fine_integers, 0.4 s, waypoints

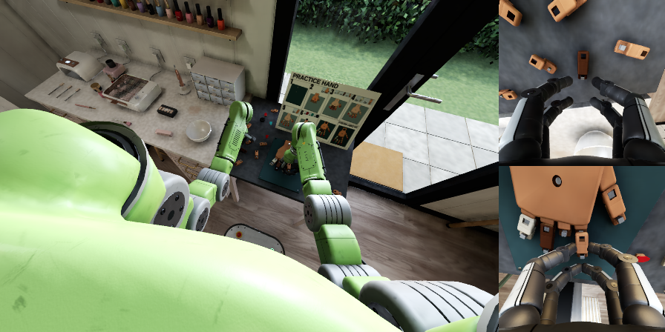R 490 -25 39, -15 -2 -99, 22 -97 -1, 12, tips 19 -13 146, 18 15 146, -18 4 145, -18 -6 145. L 533 273 49, 3 14 -99, -98 21 0, 27, tips 19 22 146, 18 -21 146, -18 -22 146, -18 21 146. Base. Camera 92 25 794, 41 17 -90, 38 -93 0
49026,-2539,3895,31075,3545,-2414,1163,1851,-1306,14574,1842,1457,14561,-1842,422,14545,-1842,-551,14546,53307,27305,4873,-19064,23587,1368,2706,1855,2174,14621,1842,-2132,14643,-1842,-2154,14623,-1842,2112,14641,0,0,0

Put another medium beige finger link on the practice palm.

49239,-2406,3637,31080,3549,-2389,0,1851,746,13493,1842,-1606,12888,-1842,-2506,12613,-1842,2341,12753,53294,27297,4877,-19063,23586,1373,2703,1855,2175,14616,1842,-2139,14638,-1842,-2156,14618,-1842,2117,14636,11,4,0
